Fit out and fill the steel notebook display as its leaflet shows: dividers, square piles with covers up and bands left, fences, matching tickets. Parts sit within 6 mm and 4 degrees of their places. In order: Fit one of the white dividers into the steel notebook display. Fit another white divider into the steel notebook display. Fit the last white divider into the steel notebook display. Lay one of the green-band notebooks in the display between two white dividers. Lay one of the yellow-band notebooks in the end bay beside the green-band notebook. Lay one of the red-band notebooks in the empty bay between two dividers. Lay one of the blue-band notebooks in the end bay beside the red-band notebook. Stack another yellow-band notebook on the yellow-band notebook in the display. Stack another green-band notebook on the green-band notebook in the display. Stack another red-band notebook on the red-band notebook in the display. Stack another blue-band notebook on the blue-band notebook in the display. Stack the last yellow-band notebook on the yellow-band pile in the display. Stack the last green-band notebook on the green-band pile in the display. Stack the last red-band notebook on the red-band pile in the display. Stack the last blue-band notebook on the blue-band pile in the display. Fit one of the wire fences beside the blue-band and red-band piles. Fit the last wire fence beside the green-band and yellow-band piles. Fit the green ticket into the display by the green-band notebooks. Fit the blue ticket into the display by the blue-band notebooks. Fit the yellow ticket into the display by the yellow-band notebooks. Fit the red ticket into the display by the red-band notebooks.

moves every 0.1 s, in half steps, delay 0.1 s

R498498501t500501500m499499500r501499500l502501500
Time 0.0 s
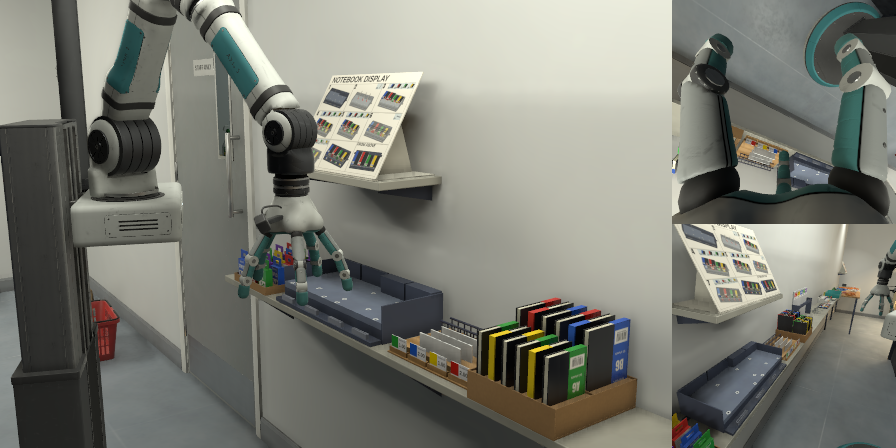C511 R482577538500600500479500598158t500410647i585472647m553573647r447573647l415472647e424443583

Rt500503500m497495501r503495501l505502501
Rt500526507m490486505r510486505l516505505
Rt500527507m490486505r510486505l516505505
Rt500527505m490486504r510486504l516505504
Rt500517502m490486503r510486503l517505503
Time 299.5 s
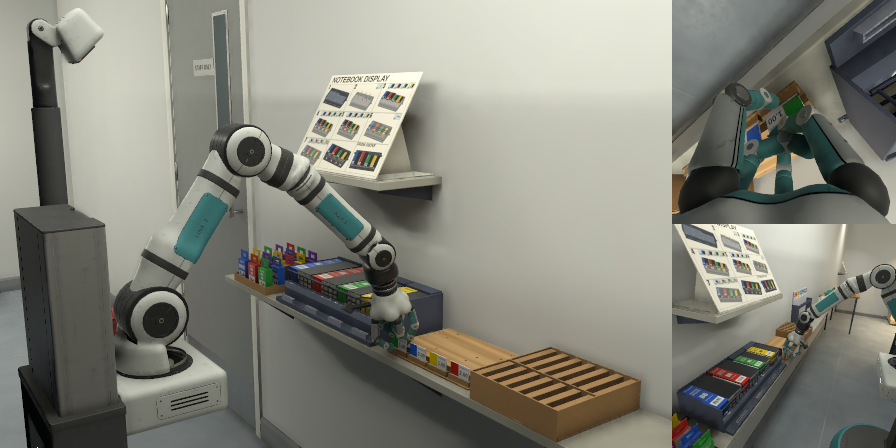C511 R535647656521594527581468549021t500477643i486504618m510513647r490513646l520507592e453526597

hold
Rt500502502m498498500r502498500
hold
Rt500502502
Rt500502502m499498500r502498500
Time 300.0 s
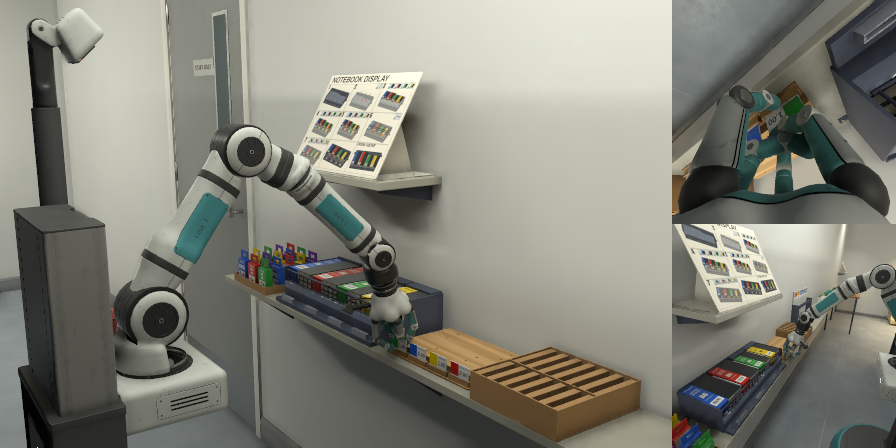C511 R535647656521594527581468549018t500479644i486504618m509512647r491512647l520507592e453526597

Rt500502502m499498500r502498500
Rt500502502m499498500
Rt500504500m498498500r501498500
Rt500506499m498498500r501498500
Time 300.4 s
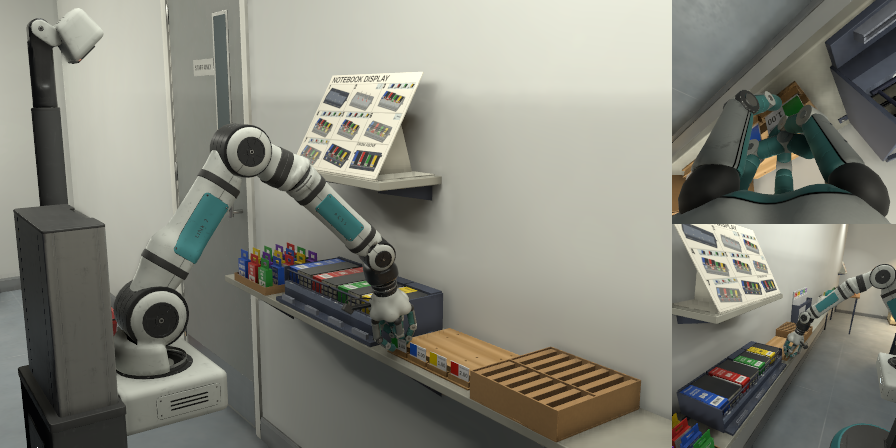C511 R535647656521594527581468549013t500482647i486504618m508510647r493510647l520507592e453526597

Rt500507498r502498500
Rt500508497m498497499r502498499
Rt500508496m497497498r503497498
Rt500508496m497497498r503497498
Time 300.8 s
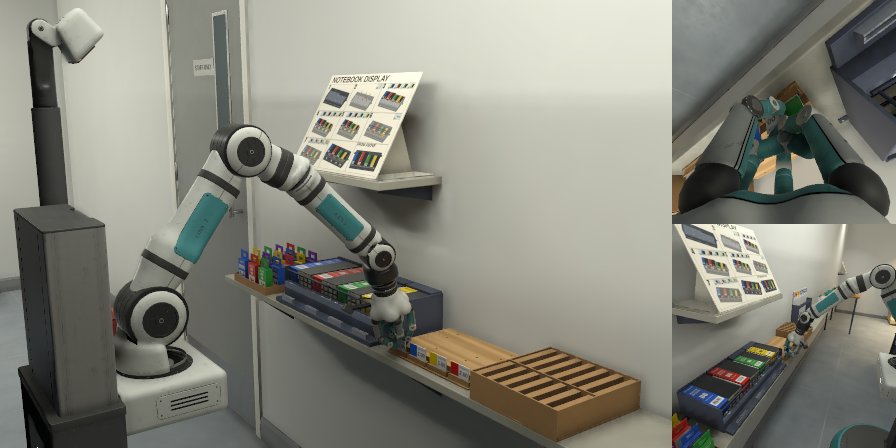C511 R535647656521594527581468549005t500490645i486504618m507508647r493508647l520507592e453526597

Rt500509495m497497498
Rt500509495
hold
Rt500509495m496497497r504497498
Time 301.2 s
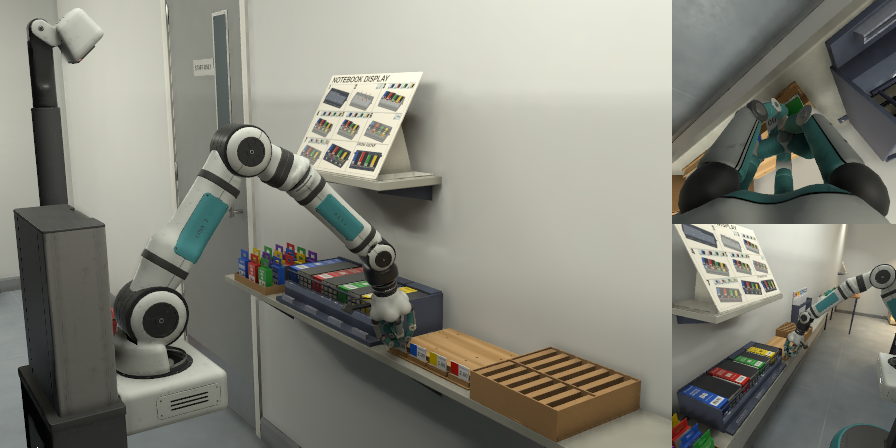C511 R535647656521594527581468549002t500495643i486504618m507508647r493508647l520507592e453526597

Rm495496497r504497498
Rt500509495m495496497
R499490498
R499472498
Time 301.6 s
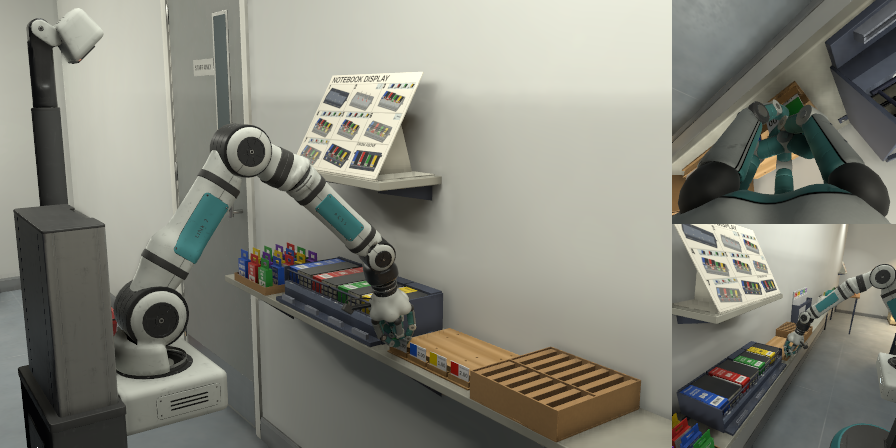C511 R535647656521594527581468549002t500497643i486504618m506510648r494510648l520507592e453526597

R499456496
R499452496
R499462498
R500480500
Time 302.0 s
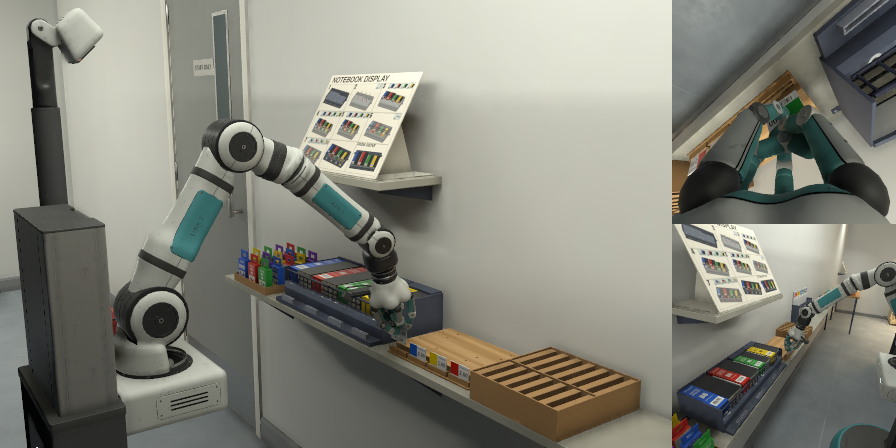C511 R535640656522594527581467549002t500497643i486504618m506510648r494510648l520507592e450523595

hold
hold
hold
R469484509496500501500
